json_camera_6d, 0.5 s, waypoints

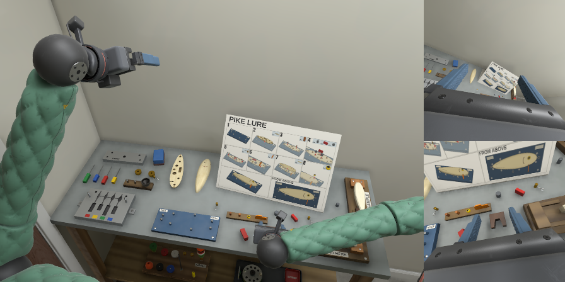R 204 293 1108, 17 -7 98, 98 12 -16, 62. L -183 -170 752, 37 -15 92, 91 -16 -39, 110. Base. Camera 1879, -3 -74 -68
{"right": {"position": [0.204, 0.293, 1.108], "rotation": [0.104, -0.991, -0.090, 0.980, 0.117, -0.162], "gripper": 0.062}, "left": {"position": [-0.183, -0.170, 0.752], "rotation": [-0.203, -0.976, -0.075, 0.906, -0.158, -0.393], "gripper": 0.110}, "base": [0.000, 0.000, 0.000]}

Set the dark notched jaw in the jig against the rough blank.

{"right": {"position": [0.208, 0.312, 1.137], "rotation": [0.104, -0.991, -0.090, 0.980, 0.117, -0.162], "gripper": 0.062}, "left": {"position": [-0.183, -0.170, 0.752], "rotation": [-0.204, -0.976, -0.076, 0.906, -0.158, -0.394], "gripper": 0.110}, "base": [0.000, 0.000, 0.000]}
